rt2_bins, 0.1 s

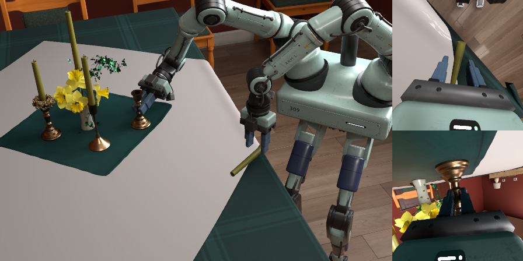R 326 -545 66, 94 -5 -35, 5 100 -1, 18. L 304 -130 39, 0 0 -100, 17 98 0, 44. Camera 1510 396 1021, -70 -43 -58, -50 87 -4

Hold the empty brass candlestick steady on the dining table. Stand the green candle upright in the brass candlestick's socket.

0 128 128 128 128 128 128 255 128 128 125 128 128 128 136
